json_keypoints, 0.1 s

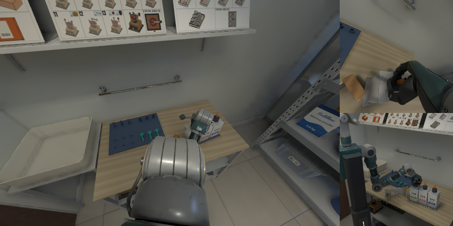R -51 -569 179, -1 2 -100, 0 -100 -2, 48, tips 15 16 124, 24 78 126, 6 78 125, -10 40 65, -21 39 58. Base. Head -84 45. Camera 58 -85 777, 7 -70 -71, -99 -10 0
{"arm": {"points": [-50.4, -570.9, 299.3, -51.3, -535.0, 179.9, -51.1, -602.8, 178.8], "thumb": [14.7, 15.5, 124.1], "index": [23.8, 78.1, 125.7], "middle": [6.3, 78.4, 125.2], "ring": [-9.7, 40.1, 65.1], "little": [-21.5, 39.4, 58.4]}, "base": [0.0, 0.0, 0.000], "head": [-1.467, 0.785]}

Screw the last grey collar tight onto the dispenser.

{"arm": {"points": [-52.1, -570.1, 299.5, -67.8, -538.1, 180.0, -35.9, -597.8, 179.0], "thumb": [14.8, 15.6, 124.1], "index": [24.0, 78.2, 125.3], "middle": [6.4, 78.2, 125.2], "ring": [-9.8, 40.2, 66.2], "little": [-21.2, 39.5, 58.9]}}
